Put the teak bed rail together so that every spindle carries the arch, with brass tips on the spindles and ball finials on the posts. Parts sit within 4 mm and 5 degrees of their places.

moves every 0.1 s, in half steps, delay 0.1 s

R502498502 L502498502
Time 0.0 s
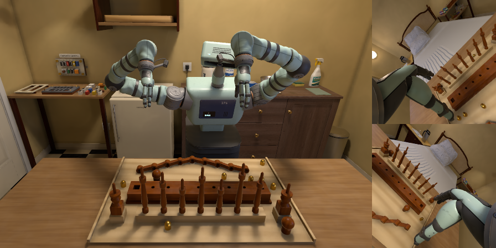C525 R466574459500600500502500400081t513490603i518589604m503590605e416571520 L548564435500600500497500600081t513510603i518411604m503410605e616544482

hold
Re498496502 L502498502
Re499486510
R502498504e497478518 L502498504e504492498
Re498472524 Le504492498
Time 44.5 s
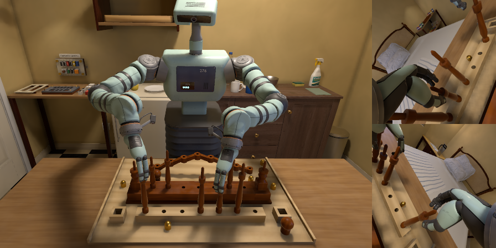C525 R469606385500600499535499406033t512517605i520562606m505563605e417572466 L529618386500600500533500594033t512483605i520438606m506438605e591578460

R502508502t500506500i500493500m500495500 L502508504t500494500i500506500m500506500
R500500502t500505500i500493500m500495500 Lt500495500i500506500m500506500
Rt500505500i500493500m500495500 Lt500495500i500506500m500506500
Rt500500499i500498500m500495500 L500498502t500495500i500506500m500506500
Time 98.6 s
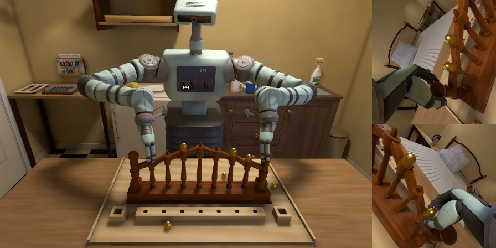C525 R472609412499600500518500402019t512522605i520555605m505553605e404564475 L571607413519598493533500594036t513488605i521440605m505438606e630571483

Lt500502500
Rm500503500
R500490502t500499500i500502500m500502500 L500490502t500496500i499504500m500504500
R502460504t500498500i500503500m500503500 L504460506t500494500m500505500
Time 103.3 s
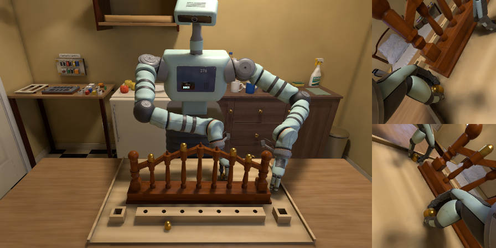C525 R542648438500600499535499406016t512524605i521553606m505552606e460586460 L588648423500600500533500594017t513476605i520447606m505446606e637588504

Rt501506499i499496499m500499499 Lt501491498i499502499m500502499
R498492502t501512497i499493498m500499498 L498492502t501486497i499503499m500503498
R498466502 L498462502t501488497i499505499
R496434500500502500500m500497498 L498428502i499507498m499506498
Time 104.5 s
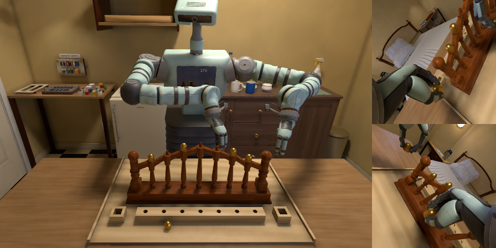C525 R533609434501600499529499404013t512525605i521551606m505551605e450562454 L586605423500600500533500594014t513474605i520447605m505448605e642564501

R430428470500504500500 L439410492
R424436467500506502500 L423428489
R420444465500506502500 L407454486
R416450463500504500500 L397476483t499489497
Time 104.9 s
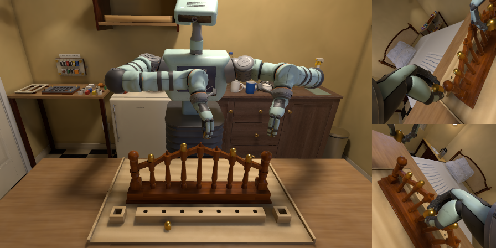C525 R518594427501600499526499403014t512525605i520551606m505551605e437552456 L573587421500600500533500594014t513474605i520447605m505448605e637557490

R411458462500504500500t503513496 L395496483
R409470462500506500500 L393508485
R411496462500506500500 L393514485e420522433
R420522465500506500500 L395518485
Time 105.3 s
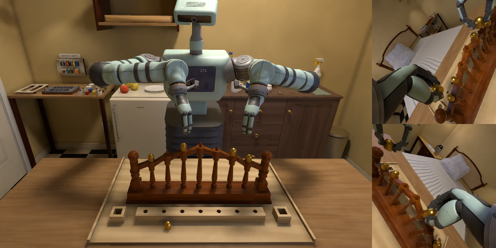C525 R499585419501600499522499403013t512525605i521551606m505551605e421549462 L550585417500600501533499594014t512474605i520448605m505448605e622558473

R444548475 L407524488
R471558488500504502500 L425526491
R490538497 L460518495
hold
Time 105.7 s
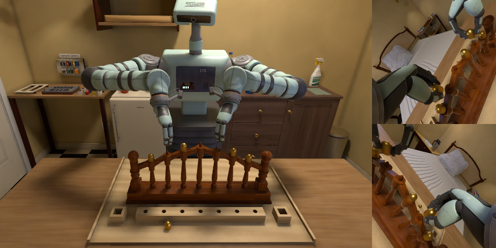C525 R486594413501600500519500402013t512525605i521552606m505551605e413555466 L530591413500600501533499594014t512474605i520448605m505448605e606562462

R504498504 L502498504
hold
hold
hold
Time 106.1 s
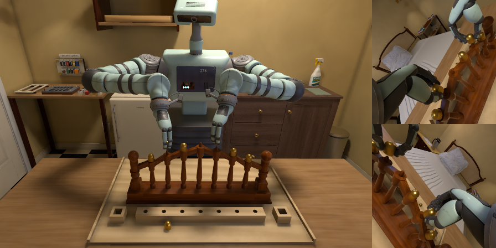C525 R486596413500600500519500402013t512525605i521552606m505551605e413556466 L528592413500600500533500594014t512474605i520448605m505448605e604563462

R502498502
L504498502
hold
L502496502
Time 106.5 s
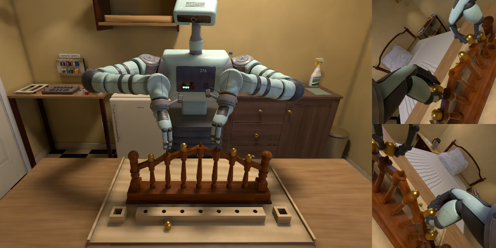C525 R486596413500600500519500402013t512525605i521552606m505551605e413556466 L528592413500600500534500594014t512474605i520448605m505448605e605563462

hold
hold
R500504502 L500504502
R500512502 L500512504
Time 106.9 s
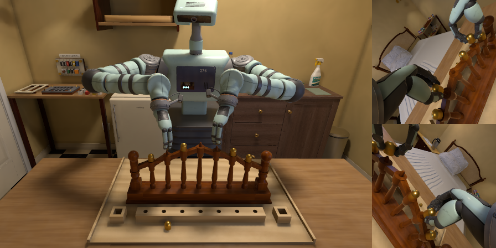C525 R486597413500600500519500402013t512525605i521552606m505551605e413556466 L528592413500600500533500594014t512474605i520448605m505448605e605563462

R500520502 L502520504
R502524502t502509498i499494498m500497499 L502524502t501492498i499504499m500504498
R502520504t501503499i500498499m500499499 L500520502t500497499i500501499m500501499
R500510504t500499500i500501500m500501500 L500510502t500501500i500499500m500499500
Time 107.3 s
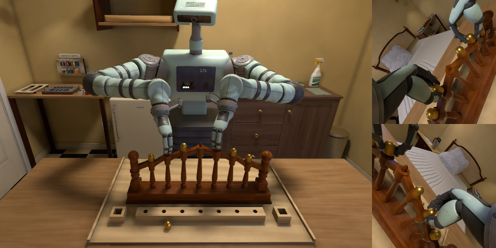C525 R486602413500600500518500402014t512525605i521552606m505551605e413559466 L529597413500600500534500594014t512474605i520447605m505447605e605566463

Rt500499500i500501500m500501500 Lt500501500i500499500m500499500
R500498502t500498500i500502500m500502500 L500500504t500502500i500498500m500498500
Rt500498500i500502500m500503500 Lt500502500i500498500m500497500
Rt500495500i499507500m500506500 Lt500505500i500494500m500494500
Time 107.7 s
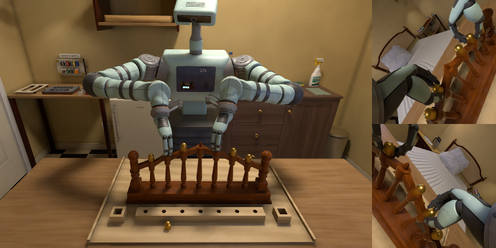C525 R486603413500600500519500402018t512523605i521554606m505553605e413560466 L528598413500600500534500594019t512477605i520445605m505445605e605567463

Rm500507500 L502496502t500505500i500495500
Rm500505500
Lm501499500
R498492504 L502492504
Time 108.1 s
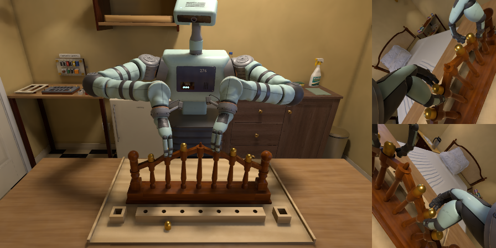C525 R486603413500600500519500402029t512519605i520560606m505560605e413560466 L529598413500600500534500594028t512481605i520440605m505440605e605567463

R491468513500498500500t501500500 L513470511t501500500
R477442523500496500500 L529448520
R457440541500494500500 L552448535
R438448558500490500500 L573462549
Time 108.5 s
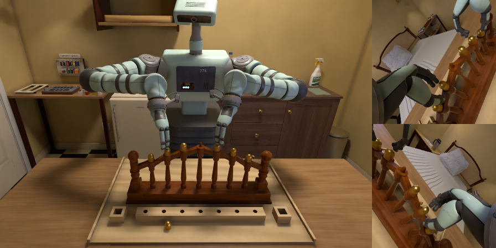C525 R482595416500600500521500402029t513518605i520561606m505560605e410556468 L533591416499600500533500594029t513481605i520440605m506440605e608563464

R428458565500490500500 L584470555500500498500
R426462565500490502500 L586474555
R426464565502490502500 L586478553
R426468563502490500500 L588480553e569480580
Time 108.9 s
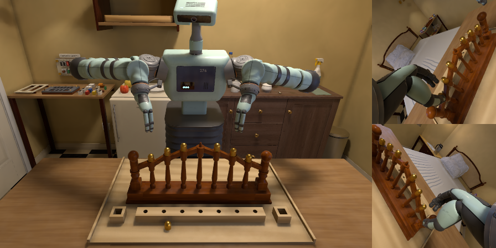C525 R467586430500600499528499404029t513518605i520561606m505560605e395548484 L551585427500600499533501594029t513481605i520440605m506440605e625557475

R430478561502490500500 L588480555e566476590
R441488554502492502500 L586484555
R466494532 L579492551
R489498511 L569500542
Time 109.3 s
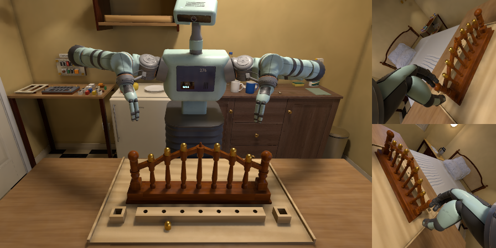C525 R453583441500600499534499406029t513518605i520561606m505560605e385539506 L570582438500600499533501594029t513481605i520440605m506440605e640551496

L541502521
R500500498500498500500 L512500507
hold
R498496502500500500500
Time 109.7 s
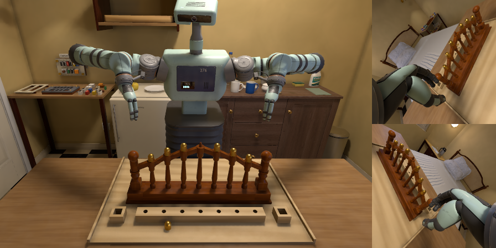C525 R453583442500600500535500406029t513518605i520561606m505560605e384538508 L577583442500600500534500594029t513481605i520440605m506440605e645545509

hold
hold
hold
R500498502
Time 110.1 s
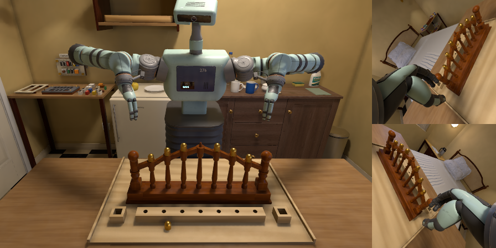C525 R453583442500600500535500406029t513518605i520561606m505560605e384538508 L577583443500600500533500594029t513481605i520440605m506440605e645545509

L502498502
R500498504
L500496504
hold
